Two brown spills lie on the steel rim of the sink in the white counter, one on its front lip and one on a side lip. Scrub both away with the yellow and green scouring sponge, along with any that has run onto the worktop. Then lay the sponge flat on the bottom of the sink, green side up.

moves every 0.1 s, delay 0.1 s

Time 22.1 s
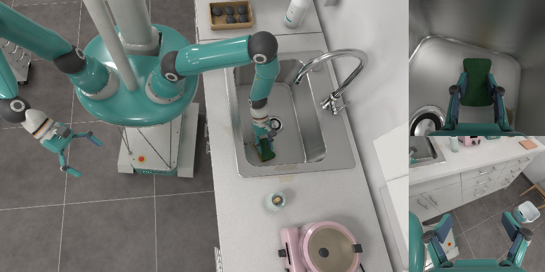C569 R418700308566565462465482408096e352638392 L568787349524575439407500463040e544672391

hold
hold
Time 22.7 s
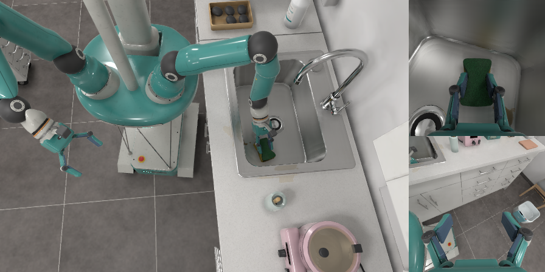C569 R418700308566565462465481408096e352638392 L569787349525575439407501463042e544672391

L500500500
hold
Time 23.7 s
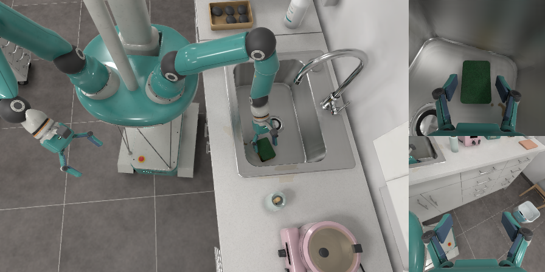C569 R419700308565565462465481408096e352638392 L568781350524576440407500463078e540666392

L500459501
L500454500
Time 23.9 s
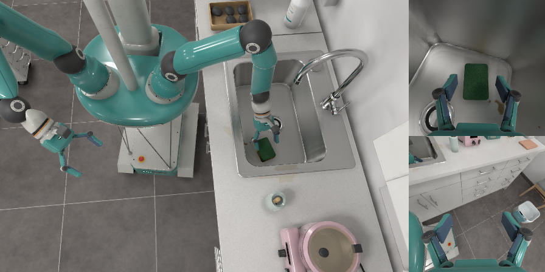C569 R419700308565565462465481408096e352638392 L568772350524576440407500463078e534659394

L500451499
L500452499
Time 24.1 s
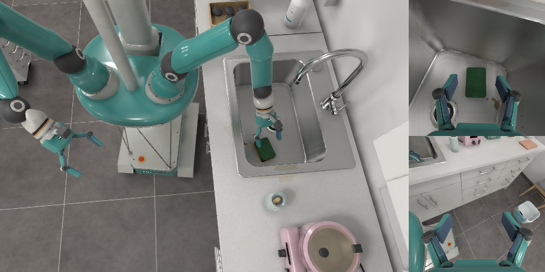C569 R419700308565565462465481408096e352638392 L568762350524576440407500463078e526652396

L501456499
L501461499
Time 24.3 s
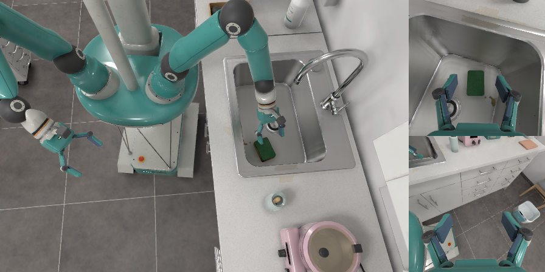C569 R418700308565565462465481408096e352638392 L568752350524576440407500463078e519646398

L501468499
L501476499
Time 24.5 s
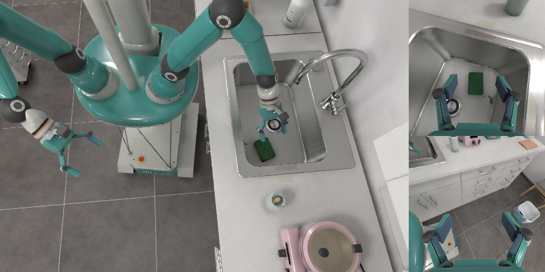C569 R419700308565565462465481408096e352638392 L568745349524576440407500463078e514643399

L500487499
hold
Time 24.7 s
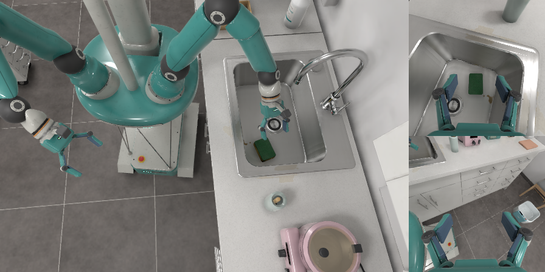C569 R418700308566565462465481408096e352638392 L568742349524576440407500463078e511642400

hold
hold
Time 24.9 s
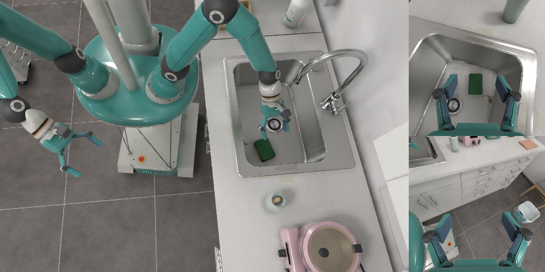C569 R419700308565565462465481408096e352638392 L568742349524576440407500463078e511642400

hold
hold
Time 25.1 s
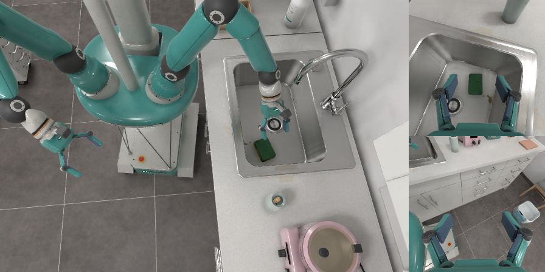C569 R419700308566565462465481408096e352638392 L568742349524576440407500463078e511642400

hold
hold
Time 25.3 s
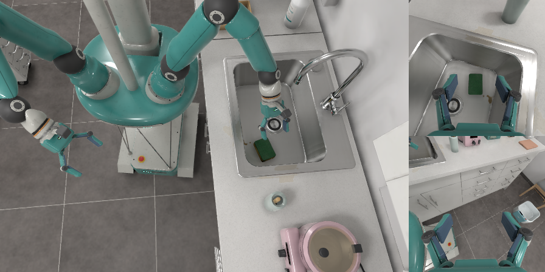C569 R419700308566565462465481408096e352638392 L568742349524576440407500463078e511642400

hold
hold
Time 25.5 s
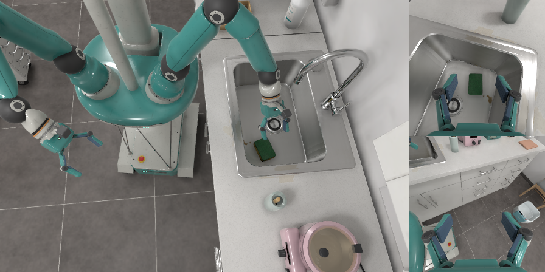C569 R419700308566565462465481408096e352638392 L568742349524576440407500463078e511642400

hold
hold
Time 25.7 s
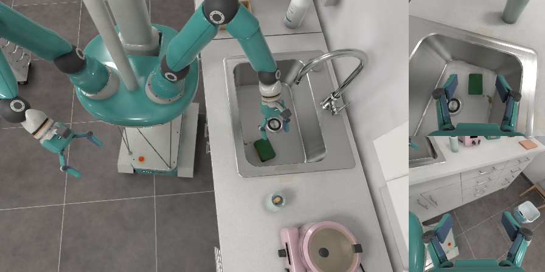C569 R419700308566565462465481408096e352638392 L568742349524576440407500463078e511642400

hold
hold
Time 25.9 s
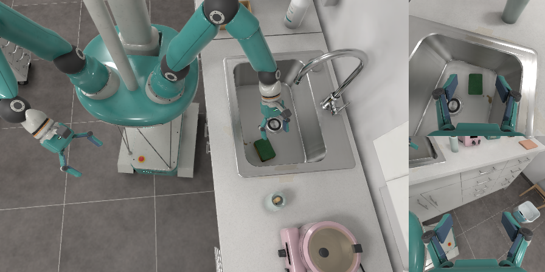C569 R419700308566565462465481408096e352638392 L568742349524576440407500463078e511642400

hold
hold
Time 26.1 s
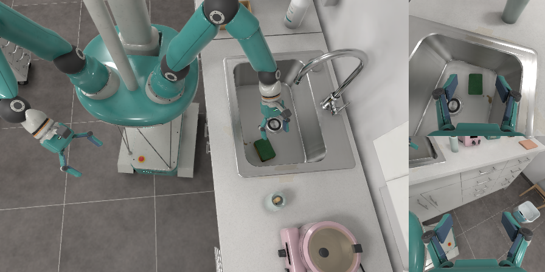C569 R419700308566565462465481408096e352638392 L568742349524576440407500463078e511642400

done
